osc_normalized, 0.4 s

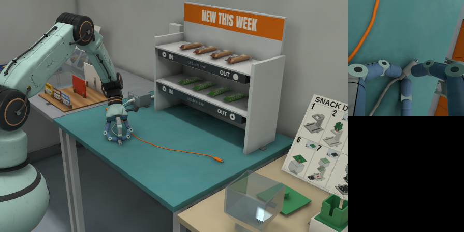R 414 86 9, -27 -56 -78, -95 4 31, 18, tips 0 -17 132, 15 9 133, -14 9 132. Base. Camera -321 -1084 726, 60 69 -41, 75 -66 1

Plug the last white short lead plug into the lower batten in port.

[-0.002, -0.002, -0.012, 0.001, 0.004, -0.001, 0.94, 0.000, 0.028, 0.003, -0.035, -0.016, 0.001, 0.034, -0.015, -0.001, 0.000, 0.000, 0.000]
